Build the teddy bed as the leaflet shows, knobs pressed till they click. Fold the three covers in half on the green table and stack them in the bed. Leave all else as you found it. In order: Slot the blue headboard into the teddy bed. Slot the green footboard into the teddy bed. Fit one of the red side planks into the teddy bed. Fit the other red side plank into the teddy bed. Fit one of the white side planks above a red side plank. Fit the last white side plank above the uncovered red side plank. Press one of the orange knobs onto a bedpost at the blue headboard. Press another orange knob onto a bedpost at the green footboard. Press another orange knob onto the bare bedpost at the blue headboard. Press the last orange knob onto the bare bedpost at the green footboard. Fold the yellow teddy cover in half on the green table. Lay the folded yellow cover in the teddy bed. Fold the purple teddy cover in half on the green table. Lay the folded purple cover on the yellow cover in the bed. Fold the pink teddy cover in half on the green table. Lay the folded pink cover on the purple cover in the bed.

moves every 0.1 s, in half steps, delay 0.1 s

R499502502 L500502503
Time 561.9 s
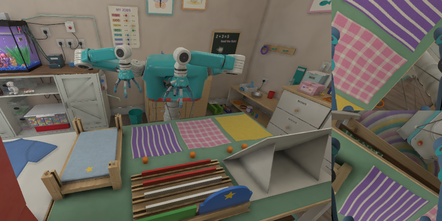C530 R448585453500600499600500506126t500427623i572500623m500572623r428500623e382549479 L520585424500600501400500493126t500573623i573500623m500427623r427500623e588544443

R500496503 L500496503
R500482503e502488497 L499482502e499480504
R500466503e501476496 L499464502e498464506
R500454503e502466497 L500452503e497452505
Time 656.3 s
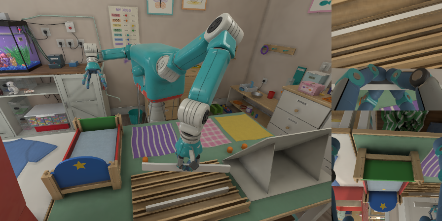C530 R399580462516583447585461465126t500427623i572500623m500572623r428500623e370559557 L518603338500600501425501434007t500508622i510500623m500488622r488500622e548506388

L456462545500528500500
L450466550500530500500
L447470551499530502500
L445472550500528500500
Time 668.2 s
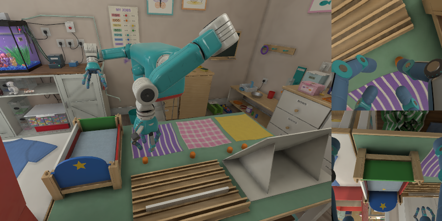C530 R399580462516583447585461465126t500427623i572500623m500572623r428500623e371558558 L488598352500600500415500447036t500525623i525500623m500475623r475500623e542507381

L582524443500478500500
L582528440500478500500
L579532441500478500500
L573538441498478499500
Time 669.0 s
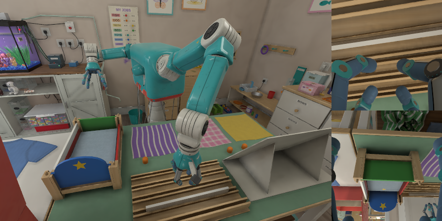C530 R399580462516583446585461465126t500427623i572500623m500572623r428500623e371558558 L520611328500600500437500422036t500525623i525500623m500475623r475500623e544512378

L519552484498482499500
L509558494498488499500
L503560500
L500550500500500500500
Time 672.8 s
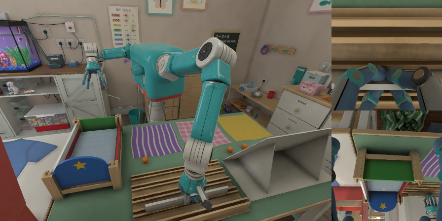C530 R399580462516583447585461465126t500427623i572500623m500572623r428500623e371558558 L524628324501600500448500415007t500509621i510500623m500489623r489500622e540523371

L501478498
L500478500
L500474500500504500500t500470472m500543447r542499449
L502470501500510500500
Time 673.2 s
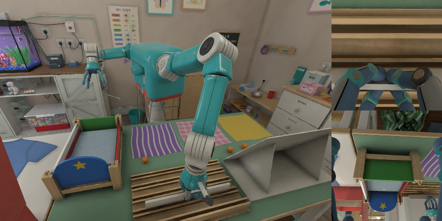C530 R399580462516583447585461465126t500427623i572500623m500572623r428500623e371558558 L524623324500600500448500415007t500509621i510500623m500489623r489500622e541520373

L502458501500514500500
L500448503500520500500
L498444506500524500500e519474525
L492446511500526500500
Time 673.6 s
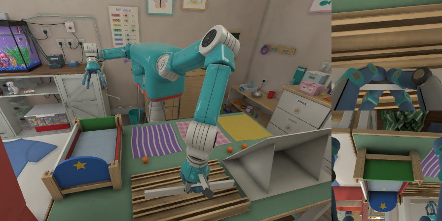C530 R399580462516583447585461465126t500427623i572500623m500572623r428500623e371558558 L524614324500600499439500421007t500509621i510500623m500489623r489500622e543515376

L483448525500528500500
L472452539500530500500
L461454551502528501500
L454456558502528501500
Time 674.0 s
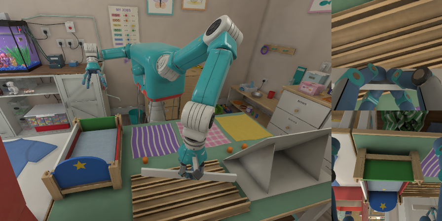C530 R399580462516583447585461465126t500427623i572500623m500572623r428500623e371558558 L520602329500600499424500435007t500509621i510500623m500489623r489500622e546508383

L448462564500528500500
L444466566500528500500t500470473i457499447r542499449
L445474564500528500500i457499447m500543446r542499449
L445480561500528500500i457499447r542499449
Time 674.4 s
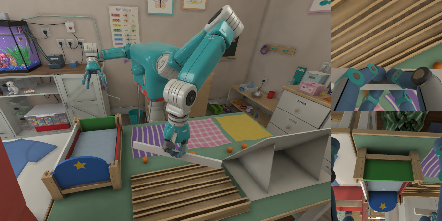C530 R399580462516583447585461465126t500427623i572500623m500572623r428500623e371558558 L509593342500600499412500453007t500509621i510500623m500489623r489500622e548502390

L446488555502528501500i457499447r542499449
L449494547502528501500i457499447r542499449
L451500541503528500500i457499447r542499449e499512487
L452502540501528498500i457499447r542499449e497516480
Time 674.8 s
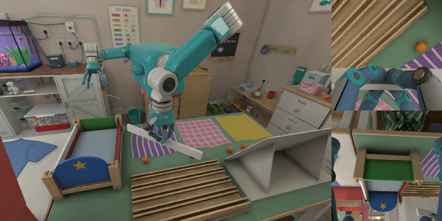C530 R399580462516583447585461465126t500427623i572500623m500572623r428500623e371558558 L497590354500600499404500473007t500509621i510500623m500489623r489500622e548500391

L452502540501528498500t500470474i457499447r542499449
L454502541503528500500i457499447r542498449
L452502540503528500500i457499447r542498449
L449502537503528500500i457499447r542498449
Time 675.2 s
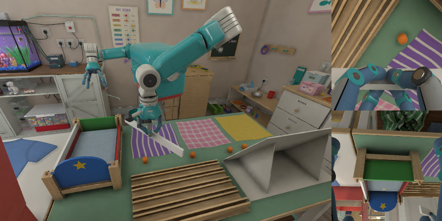C530 R399580462516583446585461465126t500427623i572500623m500572623r428500623e371558558 L487590363502600501400502495007t500509621i510500623m500489623r489500622e546504386

L450504536501528498500i457499447r542498449
L450504536501528498500i457498447r542498449
L448502532503528500500i457498447r542498449
L448502529503528500500i457498447r542498449
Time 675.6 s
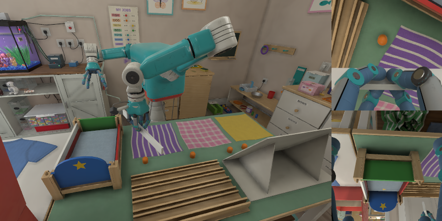C530 R399580462516583447585461465126t500427623i572500623m500572623r428500623e371558558 L475590371503600501401503516007t500509621i510500623m500489623r489500622e541511378

L447504524500528500500i457498447r542498449
L446504518500526500500i457498447r542498449
L445506515501526498500t500471475i457498447r542498449
L445510512501526498500i457498447r542498449
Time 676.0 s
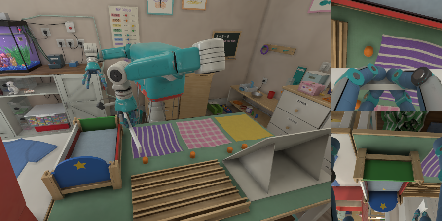C530 R399580462516583446585461465126t500427623i572500623m500572623r428500623e371558558 L463591377504600502407503536007t500509621i510500623m500489623r489500622e532524367

L448522507500522500500i457498447r542498449
L455534505500518500500i457498446m500543445r542498449
L466534503500512500500i457498446r542498449
L477526501500508500500i457498446r542498449
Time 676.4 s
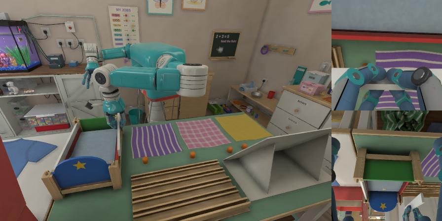C530 R399580462516583447585461465126t500427623i572500623m500572623r428500623e371558558 L452595378505600502415504552007t500509621i510500623m500489623r489500622e519539360

L488514499i457498446r542498449
L497506500i457498446r542498449
Li457498446r542498448
Li457498446r542498449
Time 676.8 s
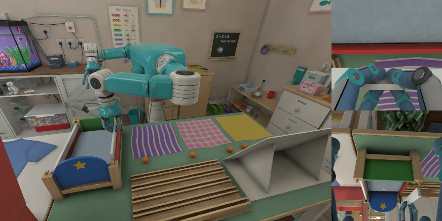C530 R399580462516583447585461465126t500427623i572500623m500572623r428500623e371558558 L448599378505600501416504555007t500509621i510500623m500489623r489500622e515544359

Lt500471476i457498446r542498449
L502502501i457498446r542498449
L503504500497500500500i457498446r542498449
L503506500i457498446r542498449
L502508501i457498446r542498449
L502508501498500499500i457498446r542498449
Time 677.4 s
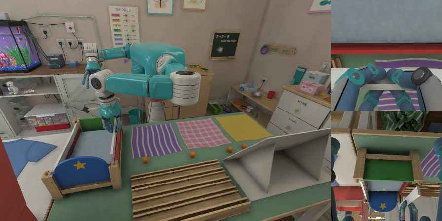C530 R399580462516583447585461465126t500427623i572500623m500572623r428500623e371558558 L449599378505600500416504555007t500509621i510500623m500489623r489500622e516544359

L502506501i457498446r542498449
L502506501i457498446r542498449
L503506500497500500500i457498446r542498448
L503508500i457498446r542498449
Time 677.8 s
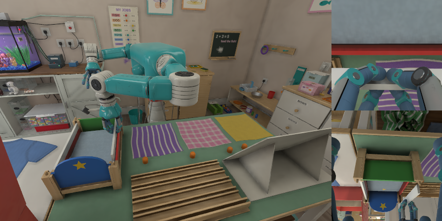C530 R399580462516583447585461465126t500427623i572500623m500572623r428500623e371558558 L449600378506600500416505555007t500509621i510500623m500489623r489500622e515544359

L502510501i457498446r542498449
L502512501t500472477i457498446r542498449
L500512500i457498446r542498449
L500512500i457498446r542498449
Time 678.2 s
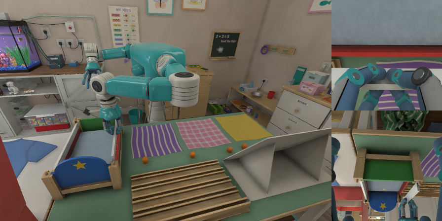C530 R399580462516583447585461465126t500427623i572500623m500572623r428500623e371558558 L449602378506600498416506555007t500509621i510500623m500489623r489500622e515545359

L502512501i457498446m500543444r542498449
L502512501i457498446r542498449
L502512501i457498446r542498449
L502512501i457498446r542498449
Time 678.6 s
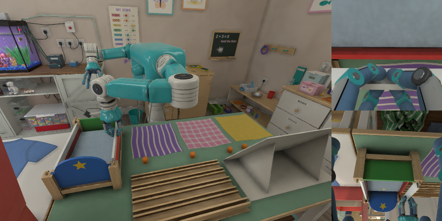C530 R399580462516583447585461465126t500427623i572500623m500572623r428500623e371558558 L449605378506600498416506555007t500509622i510500623m500489623r489500622e515546359

L502510501i457498446r542498449
L502510501i457498445r542498448
L500512500i457498445r542498448
L500512500i457498446r542498449
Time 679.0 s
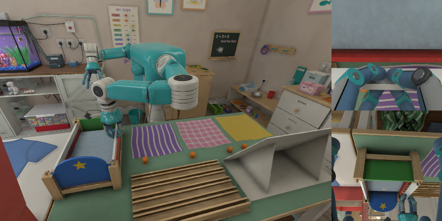C530 R399580462516583447585461465126t500427623i572500623m500572623r428500623e371558558 L449607378506600498416506555007t500509622i510500623m500489623r489500622e515547359

L502512501i457498446r542498449
L502512501t500472478i457498446r542498449
L502510501i457498446r542498449
L502510501i457498446r542498449
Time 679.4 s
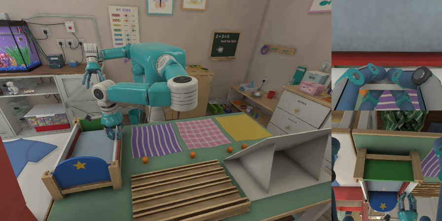C530 R399580462516583447585461465126t500427623i572500623m500572623r428500623e371558558 L449609378506600498416506555007t500509622i510500623m500489623r489500622e515548359

L502512501i457498445r542498448
L500512500i457498445r542498448
L500512500i457498445r542498448
L502512501i457498445r542498448
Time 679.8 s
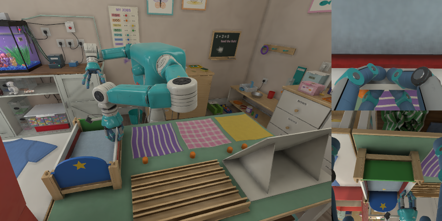C530 R399580462516583447585461465126t500427623i572500623m500572623r428500623e371558558 L449611378506600498416506555007t500509622i510500623m500489623r489500622e514550359

L503512500i457498445r542498448
L503510500i457498445r542498448
L502512501i457498445r542498448
Lt500473478i457498445m500543443r542498448
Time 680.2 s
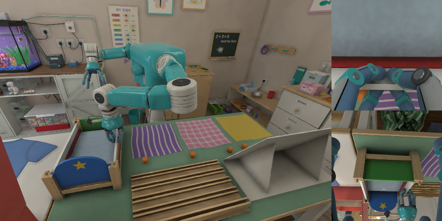C530 R399579462516583446585461465126t500427623i572500623m500572623r428500623e371558558 L449613378505600498416505555007t500509622i510500623m500489623r489500622e514550359

L503502500i457498445r542498449
Li457498445r542497449
Li457498445r542497449
L502502501i457498445r542497449
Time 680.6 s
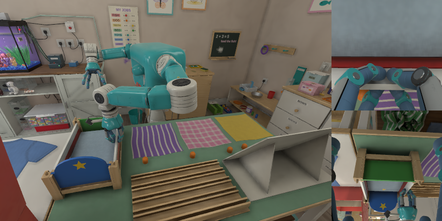C530 R399580462516583447585461465126t500427623i572500623m500572623r428500623e371558558 L449613378506600498416506555007t500509622i510500623m500489623r489500622e515550359

Li457498445r542497449
Li457498445r542497449
Lt500485491i471498477m500530476r528498479
Lt500499500i499500500m500501500r501500500
Lt500501500i501500500m500499500r499500500
Lt500502500i503500500m500497500r497500500
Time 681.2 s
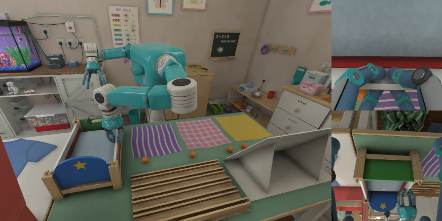C530 R399580462516583446585461465126t500427623i572500623m500572623r428500623e371558558 L449613378506600498416506555010t500511623i511500623m500488624r488500623e514550359

Lt500503499i504500499m500497499r497500499
Lt500508499i509500499m500492499r493500499
Lt500519500i519500500m500482499r482500500
Lt500518501i516500501m500484500r484500501
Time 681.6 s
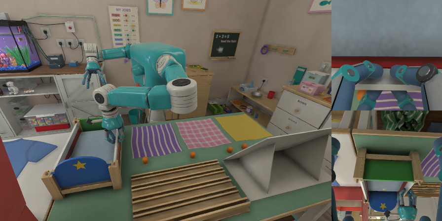C530 R399580462516583447585461465126t500427623i572500623m500572623r428500623e371558558 L449613378506600498416506555021t500516622i517500622m500482623r483500622e514550359

Lt500511501i510500501m500490501r490500501
Lt500502500m500497500
Lt500499500
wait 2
L502488501
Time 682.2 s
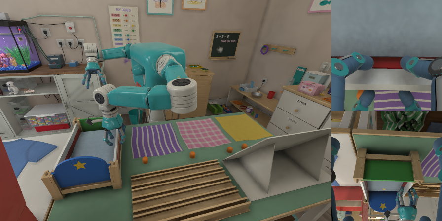C530 R399580462516583447585461465126t500427623i572500623m500572623r428500623e371558558 L449613378506600498416506555046t500530623i529500623m500470623r470500623e514550359

L502472501
L502458501
L502454501500498500500
L503468500500490500500
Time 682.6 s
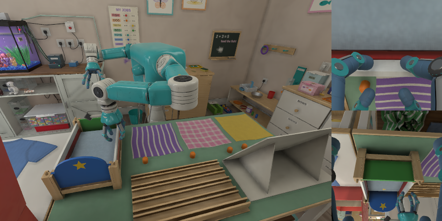C530 R399580462516583447585461465126t500427623i572500623m500572623r428500623e371558558 L449606378505600498416505554046t500530623i529500623m500470623r470500623e515548359

L506488499502480501500
L511500498500472503500
L517502497499470502500
L521502498499470502500
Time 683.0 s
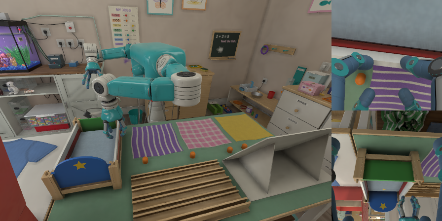C530 R399580462516583447585461465126t500427623i572500623m500572623r428500623e371558558 L450603378505600499408505540046t500530623i529500623m500470623r470500623e517544359

L525504496500470503500
L531504495500470503500
L532502493499468502500
L533504494500468500500
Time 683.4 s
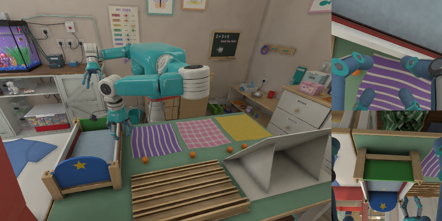C530 R399580462516583447585461465126t500427623i572500623m500572623r428500623e371558558 L457603376503600500401503515046t500530623i529500623m500470623r470500623e525538361

L533504494502470501500
L536504494500470503500
L537504492499470502500
L535504493499470502500
